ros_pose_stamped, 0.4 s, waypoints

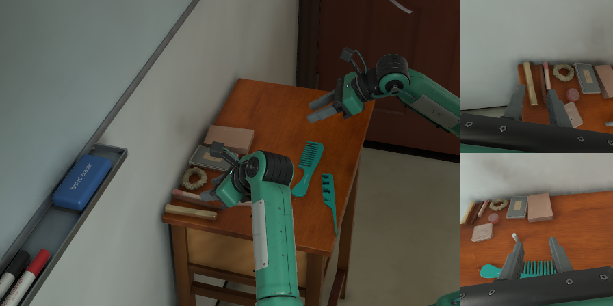R 518 -416 129, 81 11 -57, 13 -99 1, 40. L 670 -101 114, 69 -31 -65, -28 -95 16, 34. Camera 243 1050 1191, 25 -74 -62, -95 -30 -2
right_pose: {position: {x: 0.5182, y: -0.4162, z: 0.1294}, orientation: {x: -0.884, y: -0.060, z: -0.462, w: 0.028}}
right_gripper: {position: 0.0399}
left_pose: {position: {x: 0.6697, y: -0.1010, z: 0.1139}, orientation: {x: 0.904, y: -0.095, z: 0.395, w: 0.132}}
left_gripper: {position: 0.0340}

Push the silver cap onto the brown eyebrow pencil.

right_pose: {position: {x: 0.5686, y: -0.3485, z: 0.0906}, orientation: {x: -0.922, y: -0.083, z: -0.378, w: 0.028}}
left_pose: {position: {x: 0.6806, y: -0.1515, z: 0.0675}, orientation: {x: 0.928, y: -0.033, z: 0.370, w: 0.016}}
